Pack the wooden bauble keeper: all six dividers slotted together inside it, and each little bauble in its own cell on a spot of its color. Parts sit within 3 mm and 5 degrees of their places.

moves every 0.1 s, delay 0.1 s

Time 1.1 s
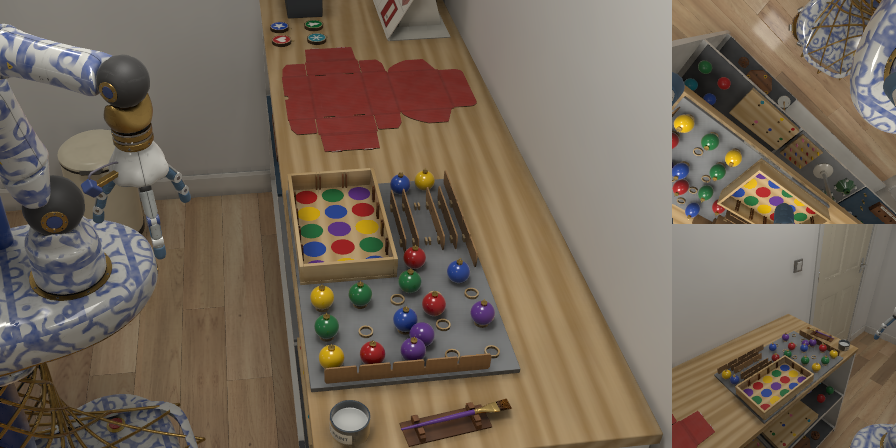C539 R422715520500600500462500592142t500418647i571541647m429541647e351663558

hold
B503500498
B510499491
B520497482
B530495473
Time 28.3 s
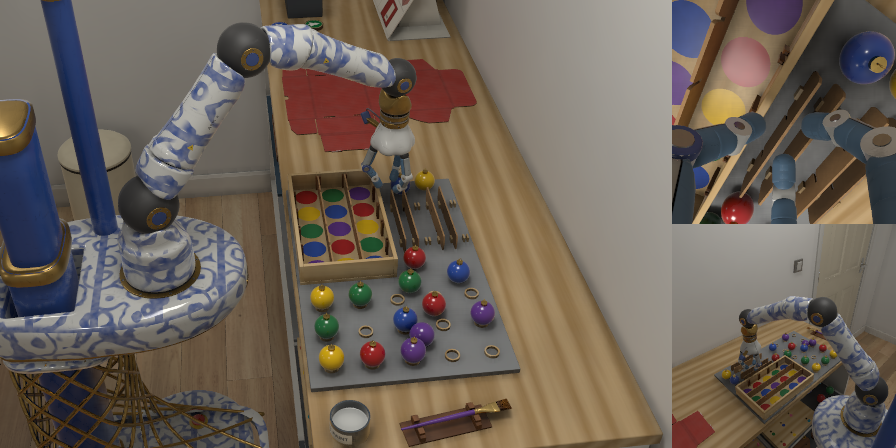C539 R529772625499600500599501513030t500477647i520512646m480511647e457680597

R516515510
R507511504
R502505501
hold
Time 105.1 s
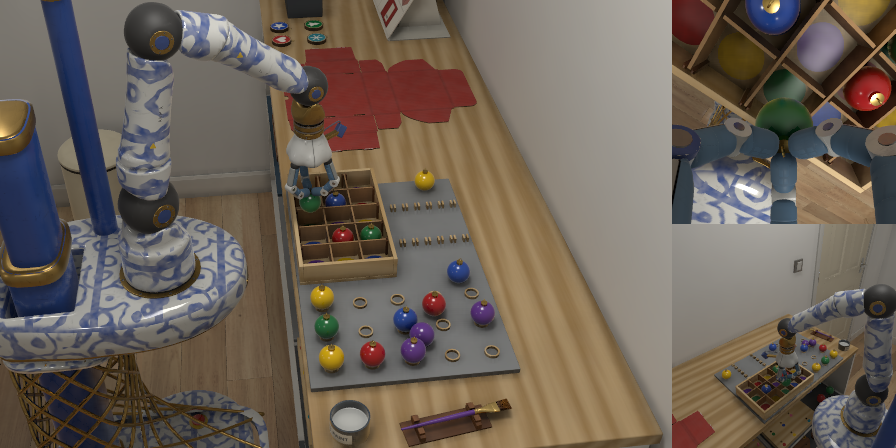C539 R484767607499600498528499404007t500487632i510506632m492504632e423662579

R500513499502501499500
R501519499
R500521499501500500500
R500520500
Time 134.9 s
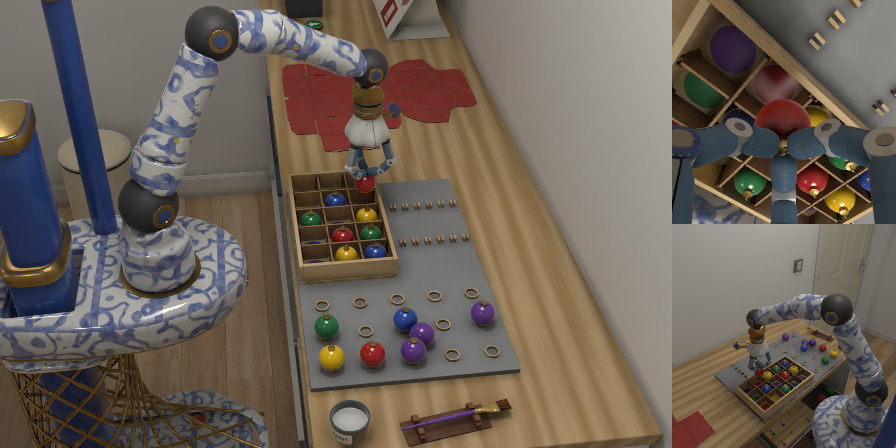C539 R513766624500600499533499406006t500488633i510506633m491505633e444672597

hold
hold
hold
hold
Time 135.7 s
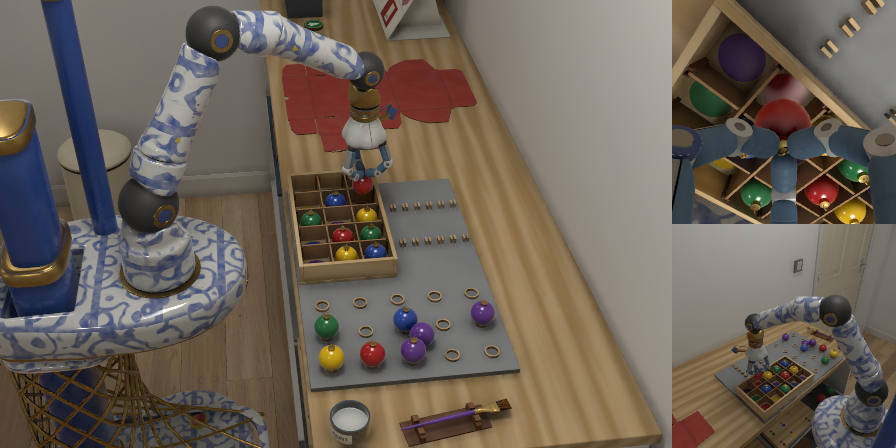C539 R513768626500600500533499406006t500488633i510506633m491505633e444673598

R500520499t500505496i493494495
R500516500
R500511500
R499508500
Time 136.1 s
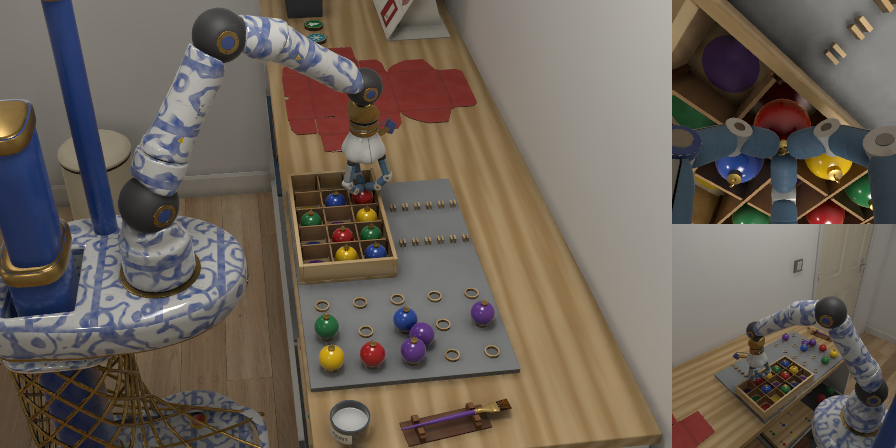C539 R513778626502600499533499406006t500487633i510506633m492505633e446675600

hold
hold
hold
R500500499t500503498i497497498m504498498
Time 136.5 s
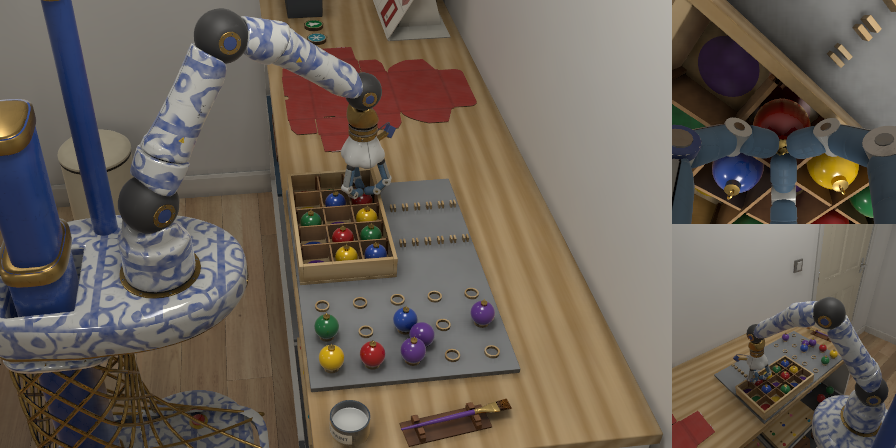C539 R513780626502600500533499406006t500487633i510505633m492505633e447675601

R500501500t500501500i499500500m501500500
Rt500499500i501501500m499500500
Rt500498500i502501500m498501500
Rt500497499i502501499m498501499
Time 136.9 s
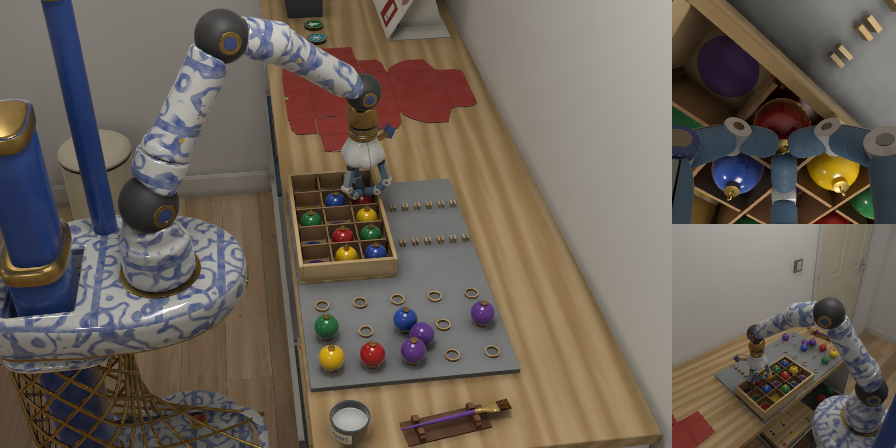C539 R513780626502600500533499406008t500486633i510506633m491505633e447676601

Rt500497500i503501500m497502500
Rt500494500i506504500m492504500
Rt500496500m493504500
hold
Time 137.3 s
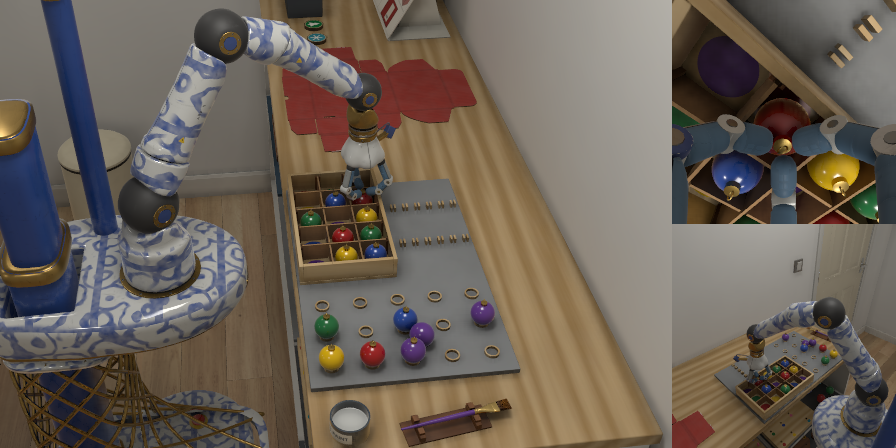C539 R513780626502600500533499406018t500482633i515508633m486508633e447676601

hold
R499492494t500499500i502501500m498501500
R498485486t500493500i506503500m494504500
R495483472t500493500
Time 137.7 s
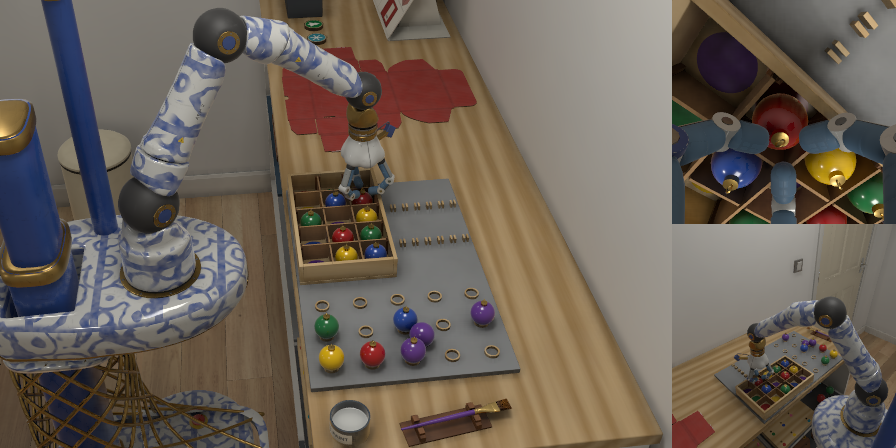C539 R512778624502600500533499406025t500480632i518510633m482510633e446675600

R492487459
R491491451500500501500
R490495449
R490498447
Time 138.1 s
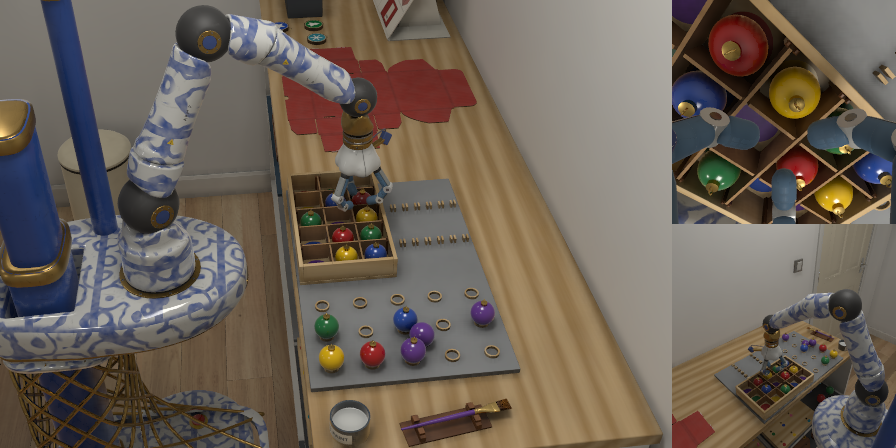C539 R509773606502600500533500406037t500473632i523513633m477513633e441669591

R489499446
R489499445
R489499446
R490499446
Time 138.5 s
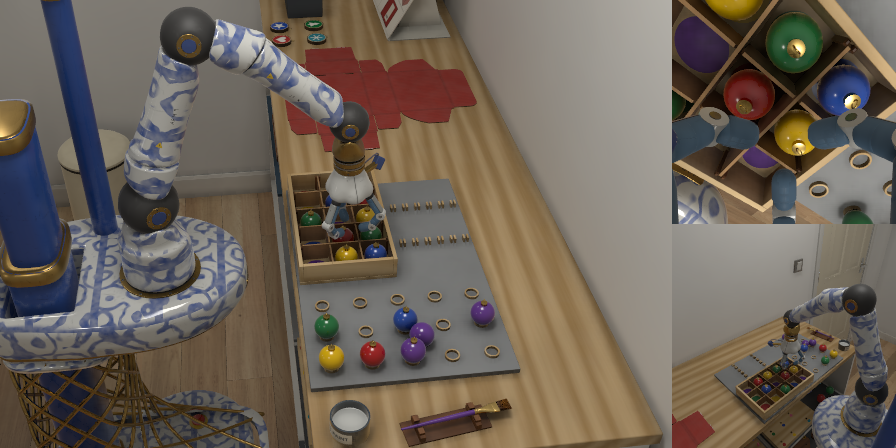C539 R504773583501600500533500406038t500473632i523513633m477513633e436666582

R490499445
R489500445
R489500446499500501500
R490500448
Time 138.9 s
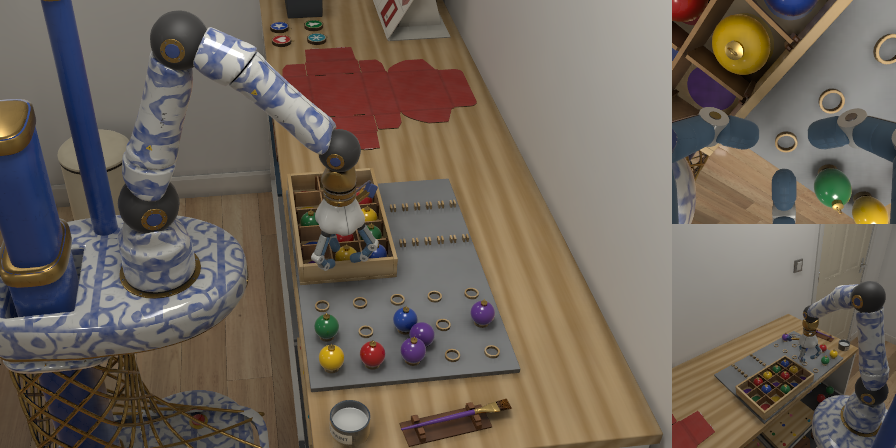C539 R499773560501600500533500406038t500473632i523513633m477513633e433664575

R491500451
R491501454
R492502459
R495503470
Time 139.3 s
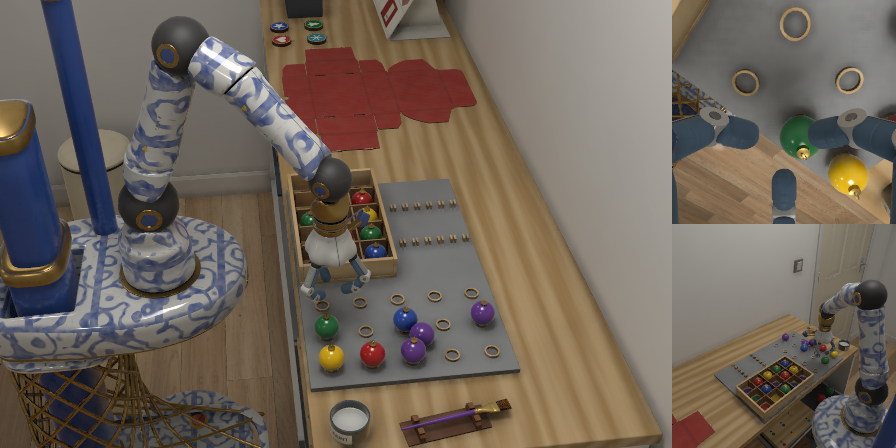C539 R495773539501600500533500406038t500473632i523513633m477513633e435665570

R497503480
R498502491
R499501497
hold
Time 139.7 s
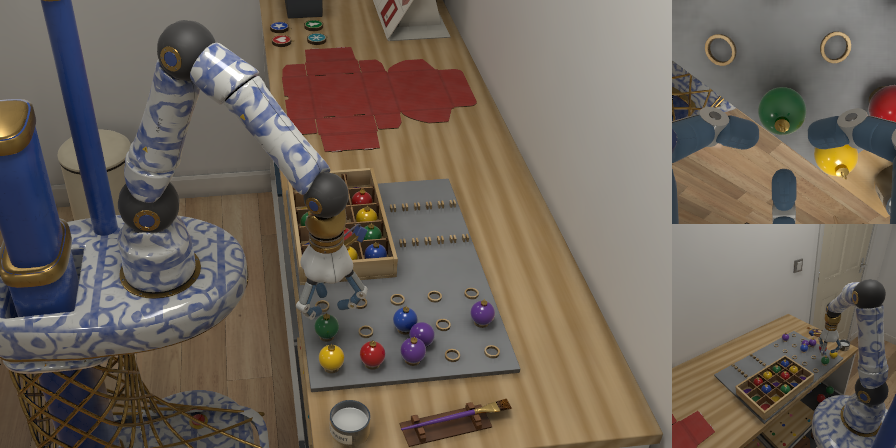C539 R493774532500600500533499406038t500473632i523513633m477513633e437665568

hold
R499505500500500501500t500506500i495497500m505497500
R499511500
R499514501e510504503
R499513500t500503500i495497500m505497500e510504503
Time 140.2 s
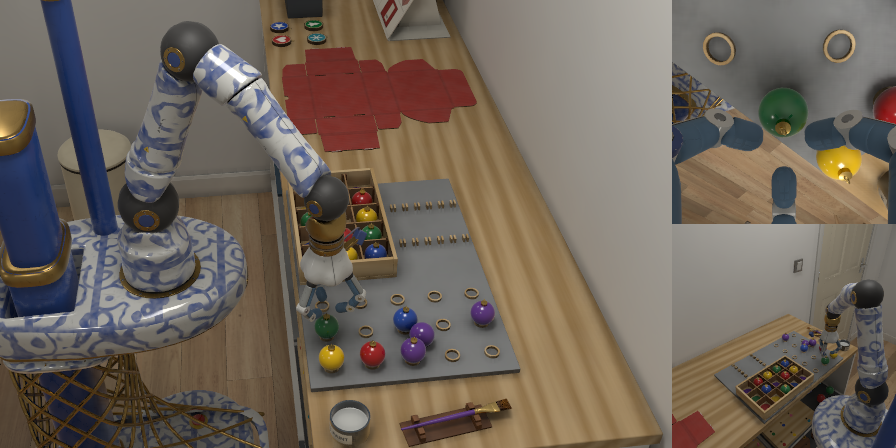C539 R493776532500600499533500406033t500476633i521512633m479512633e439666568

R500511500t500502500i495497500m505497500
R500509500t500503500i495497500m505497500
Rt500504500i495497499m505497499
R500502500t500504500i495497499m505497499
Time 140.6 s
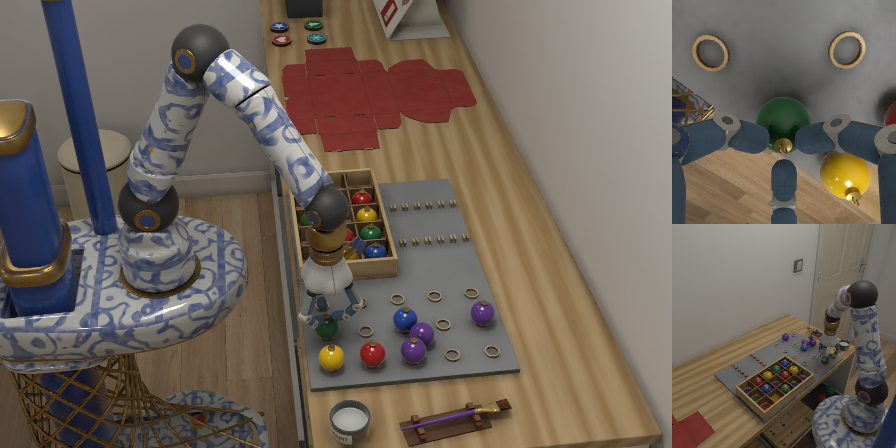C539 R493782532499600500533500406020t500480633i515508633m485509633e443668569

Rt500504500i495497500m505497500
Rt500504500i496498500m504498500
Rt500504500i496498500m500500501
R499500500t500505500i500501500m499501500
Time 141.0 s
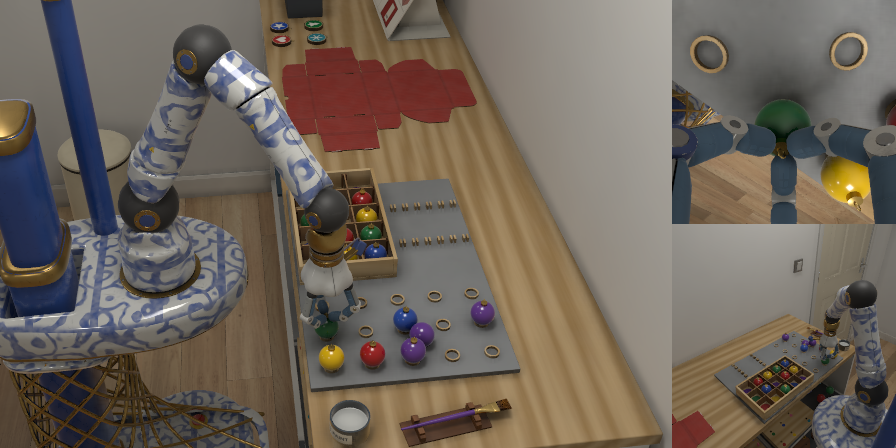C539 R493782532500600499533500406009t500485633i510505633m490506633e443668569

Rt500501499i497499498m503498498
Rt500502497i495497496m507496495
R500499500i495496496
R500491501t500503498i495496497m506497497
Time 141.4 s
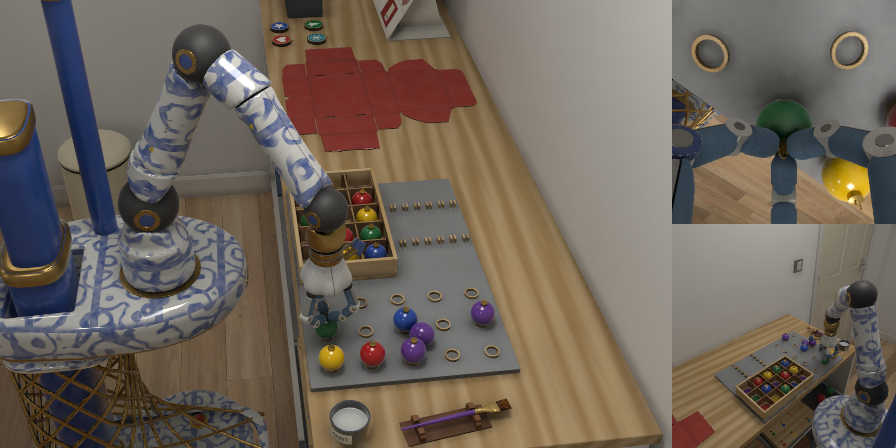C539 R493782532500600499533500406007t500487633i509506632m490505633e443668569

R501481503i494497497m506497497
R501473511t500504498i493496496m507497496
R501468519t500505497i493496495
R501471530500499500500i492496494m508496494
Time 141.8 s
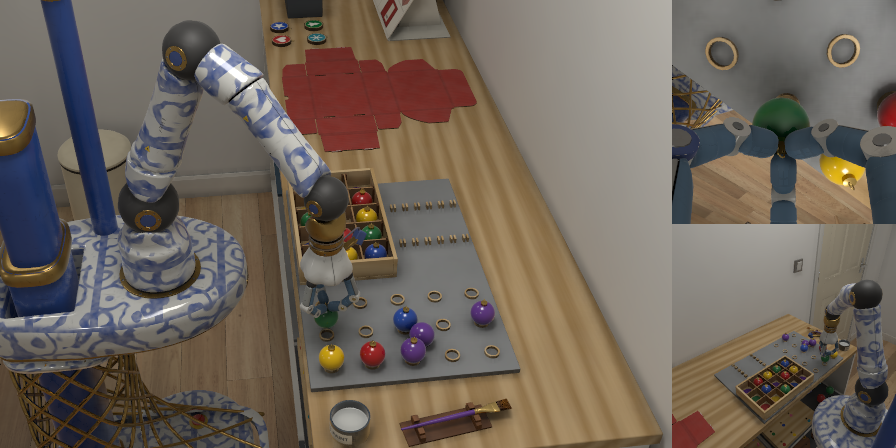C539 R493775534500600499533500406007t500487632i509505633m491505633e438666570

R501478538500498500500
R501485546500498501500
R501491550501498501500
R501496553501497500500
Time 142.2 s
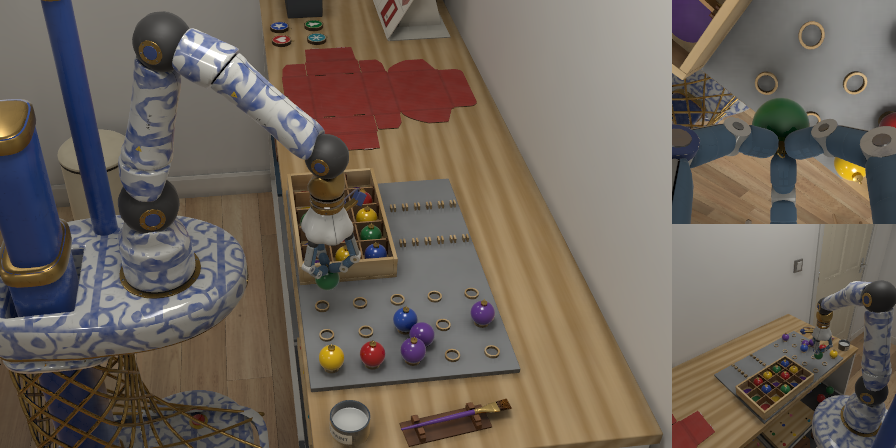C539 R494765549500600499535499406007t500487632i509505633m491505633e427663571

R501499553
R501500555500498500500
R501500555500498500500
R501500555501497500500
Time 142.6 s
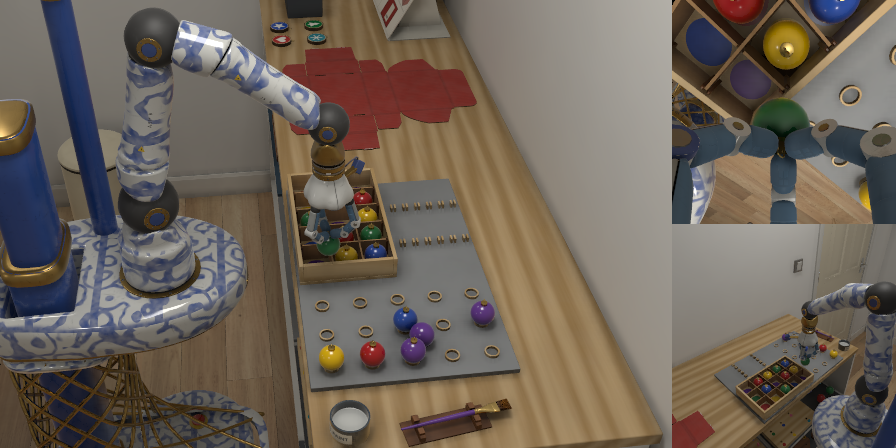C539 R494764572500600498538499408007t500487632i509505633m491505633e424662573

R501500555
R502501555501498500500
R501501555501497501500
R501500554
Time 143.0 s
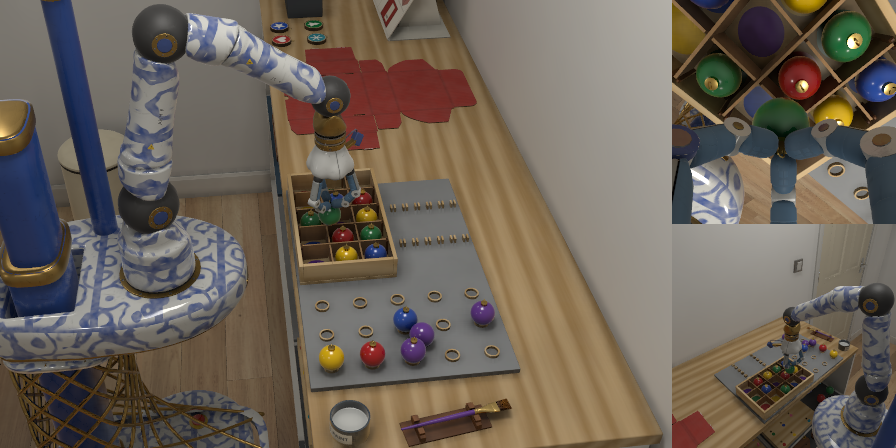C539 R495764596500600498541499409007t500487632i509505633m491505633e427663579

R501500554501498500500
R501501553500498499500
R501502550500497500500
R501502547
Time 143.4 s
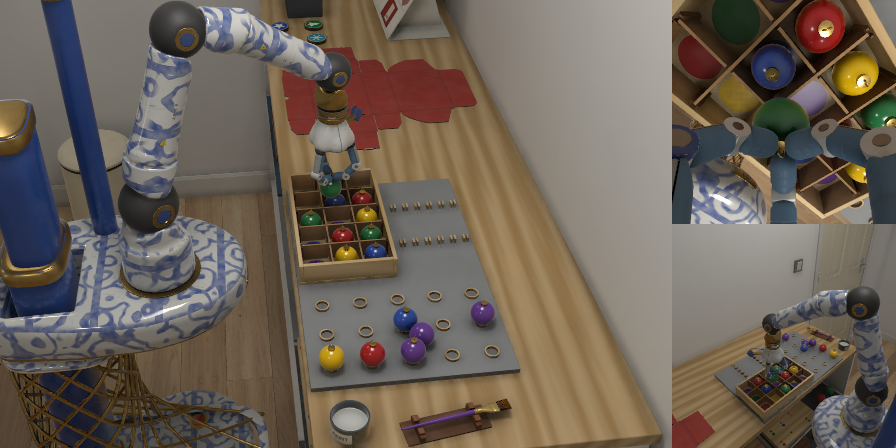C539 R496764619500600498544498410007t500487632i509505633m491505633e432665587

R501503543501498500500
R501505531
R501506518
R500504508
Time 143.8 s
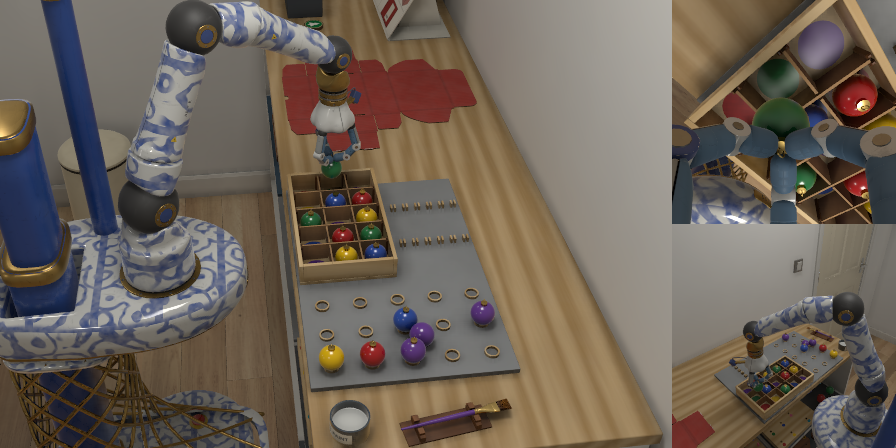C539 R496766637499600498547499412007t500487632i509505633m491505633e437669596

hold
hold
hold
hold
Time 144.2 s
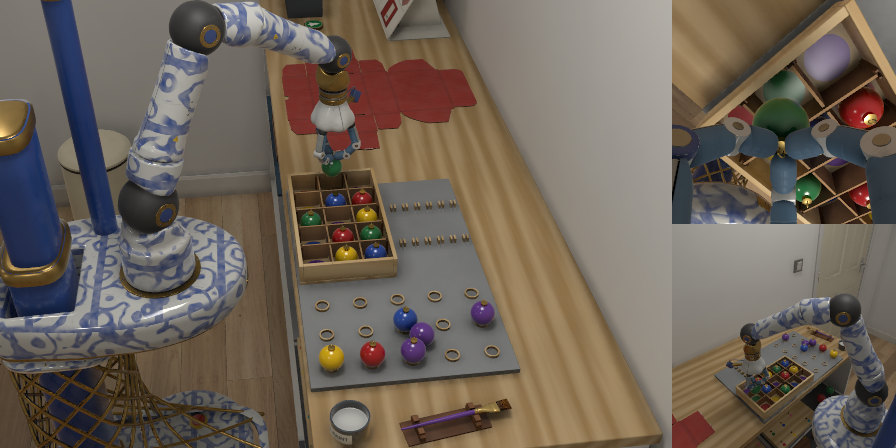C539 R496767639499600498547499412007t500487632i509505633m491505633e437670597

hold
R501506499
R502512499499500500500
R501519499
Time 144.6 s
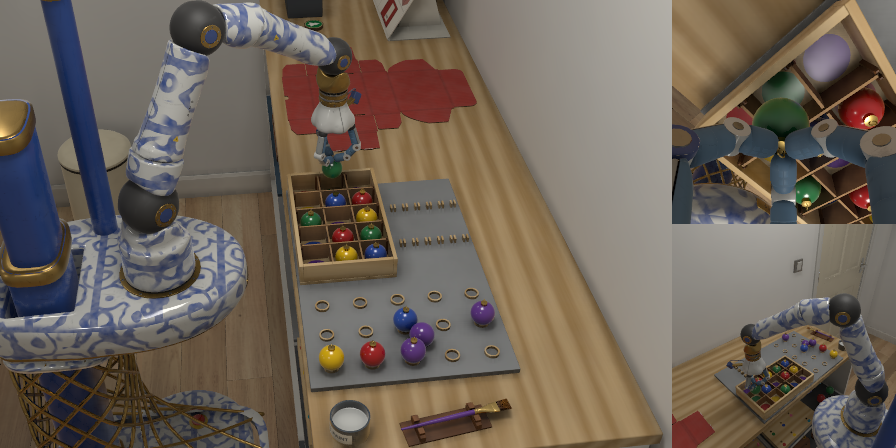C539 R497769639499600498547499412007t500487632i509505633m491505633e438670597

R500522499499500500500
R500520499
R500516500
R500512500
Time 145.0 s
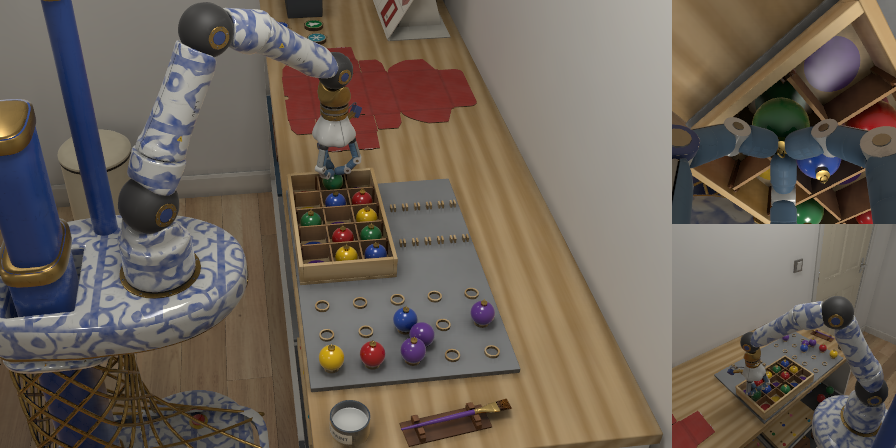C539 R497777639499600497547498412007t500487632i509505633m491505633e440672600

R500508500
R500504500
hold
Ri492495493m509497494
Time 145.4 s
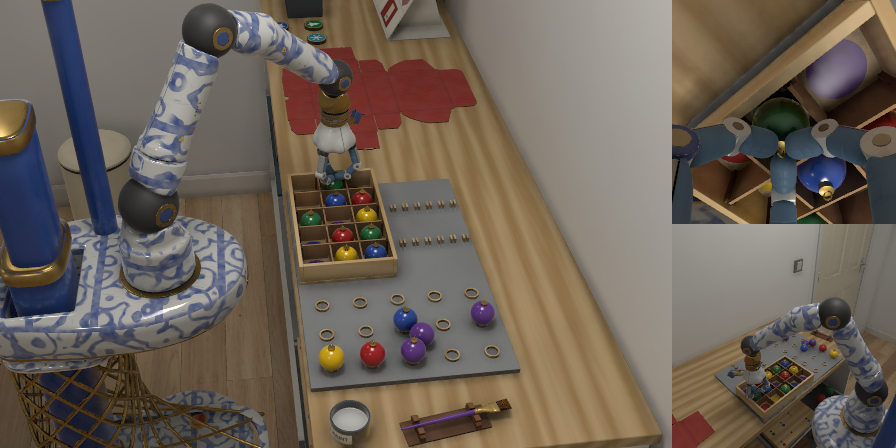C539 R497780639499600497547498412007t500487632i509505633m491505633e442673602

hold
Rt500504498i494496495m507498496
Rt500501500i498499499m502499499
R500500500t500499500i500501500m499500500
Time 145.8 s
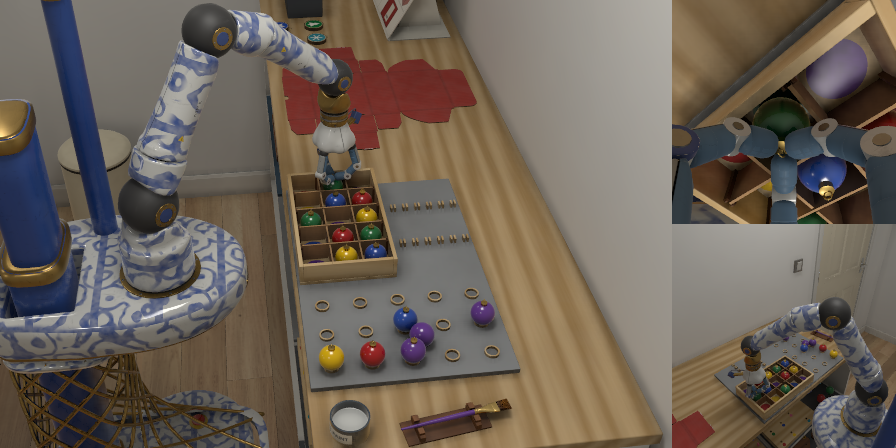C539 R497780639499600497547498412007t500487632i509505633m491505633e442673602

Rt500498500i501501500m498500500
Rt500498500i502501500m498501500
Rt500497500i503501500m497501500
Rt500494500i508505500m493504500
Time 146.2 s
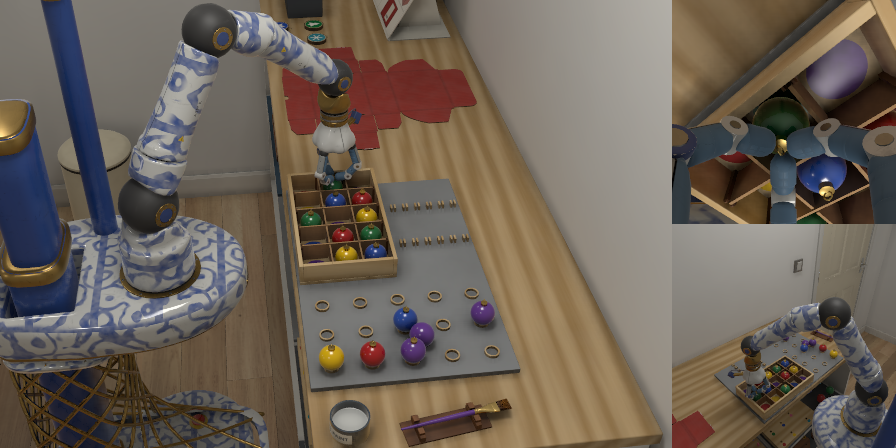C539 R497780639499600497547498412010t500484633i510506633m489506633e442673602

Rt500496500i507504500
Rm495503500
Rm498502500
R500497499t500498500i503502500m497502500
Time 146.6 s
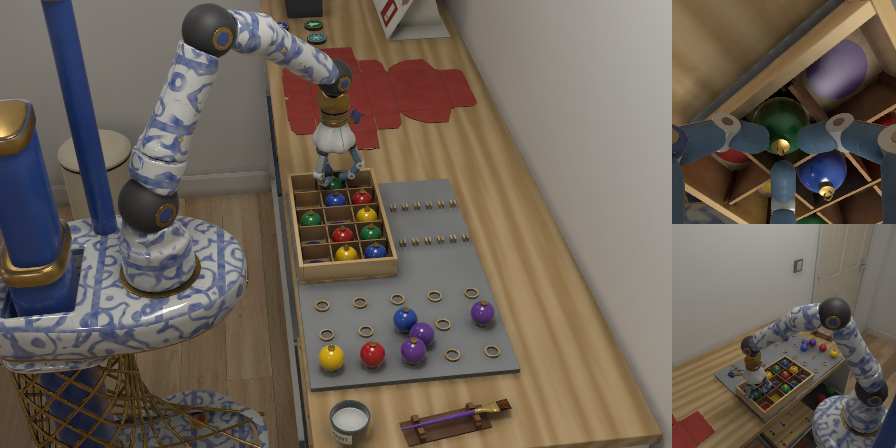C539 R497780639499600497547498412023t500480633i517510633m483509633e442673602

R501490497t500493500i506504500m494504500
R504484489
R509484473
R514488459
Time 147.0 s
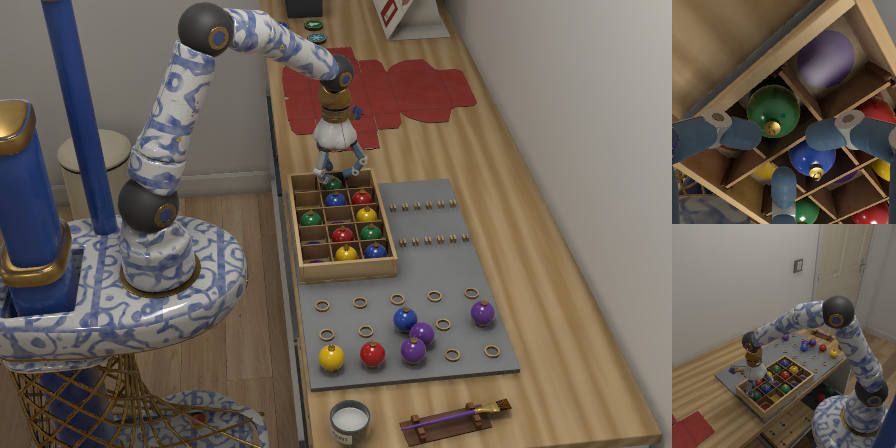C539 R498776635500600497547498412035t500474633i522513633m478513633e441672600

R516493451
R517497449500500500500
R518499448
R518499447500500500500
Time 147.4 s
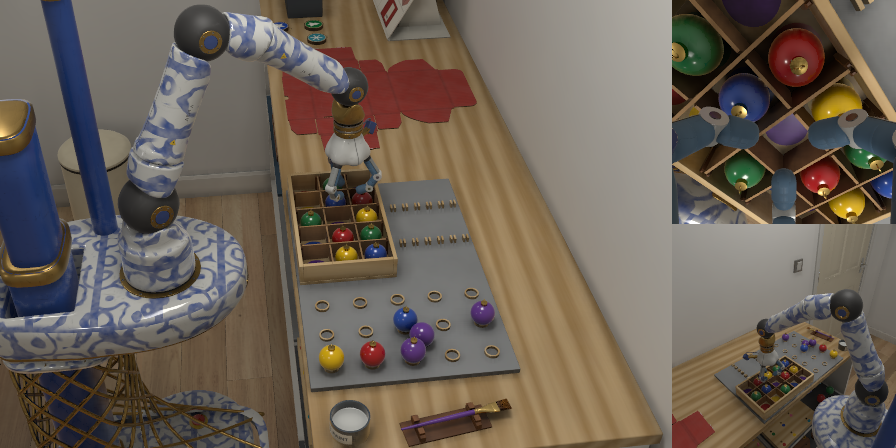C539 R505773614499600498547498412038t500473633i523513633m477513633e440669591

R518500447
R518500447
R518500448500500499500
R518500447
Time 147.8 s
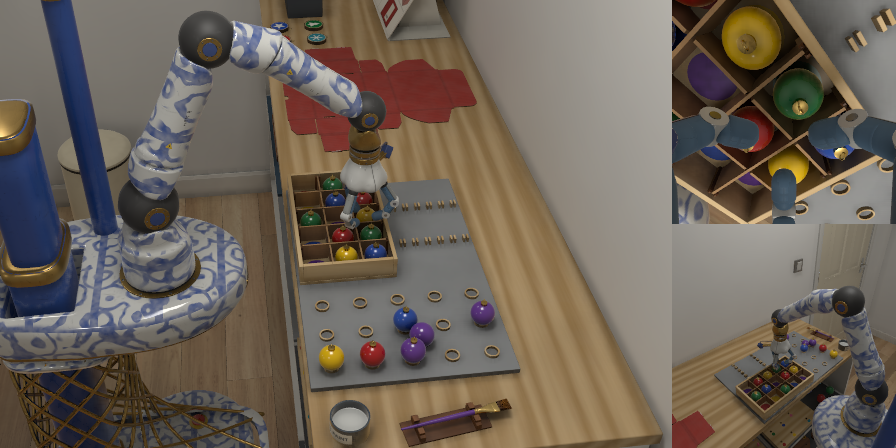C539 R512773592499600498547499412038t500473633i523513633m477513633e443669585

R518500447
R518500447500500500500
R518500447
R518500447
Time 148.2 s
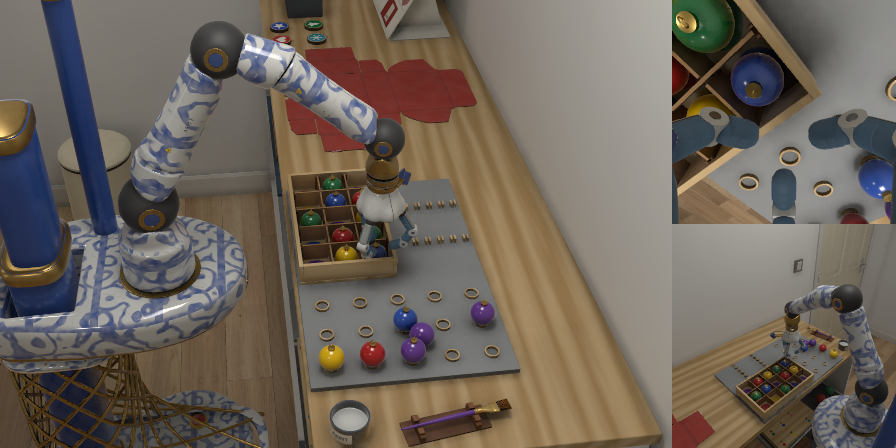C539 R520773569499600499547500412038t500473633i523513633m477513633e449671579

R518500448500500499500
R517500450
R516501453500500499500
R513502461
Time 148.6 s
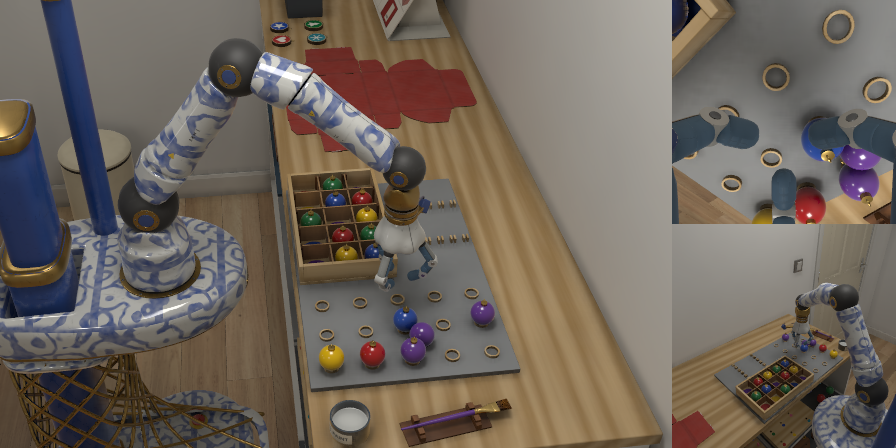C539 R527773547500600500547500412038t500473633i523513633m477513633e457675571

R509502473
R505502484500500500500
hold
hold
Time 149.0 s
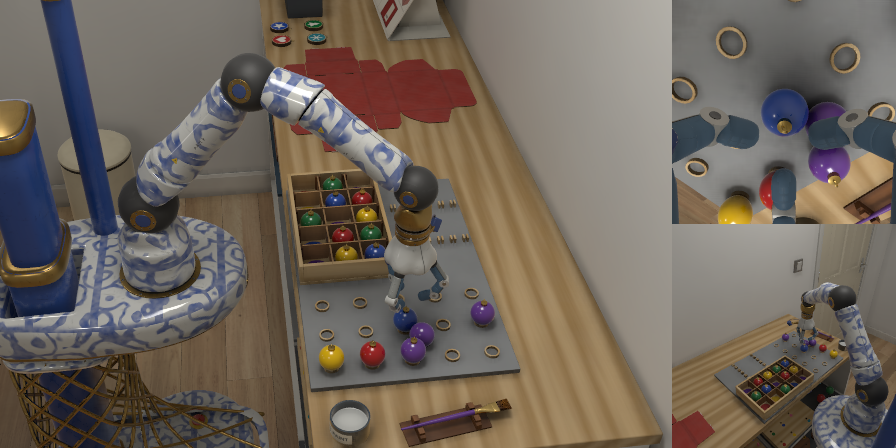C539 R530774536500600500547500412038t500473633i523514633m477513633e462679566

hold
R500500500
R500502500t500506500i496497500m504498500
R500507500i495497500m505497500
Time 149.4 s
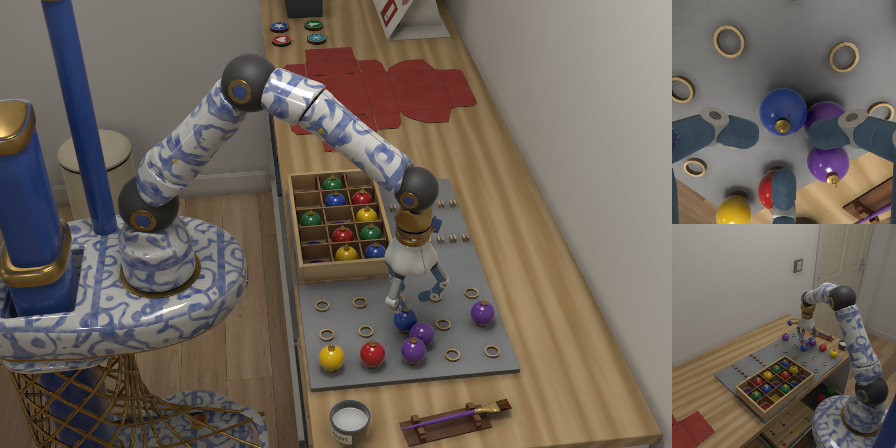C539 R530774536500600500547500412038t500473633i523514633m477513633e462679566

R499511500t500506500
R499513499i495497500m505497500
R499513500t500503500i495497500m505497500e505504503
R500511500t500503500i495497500m505497500
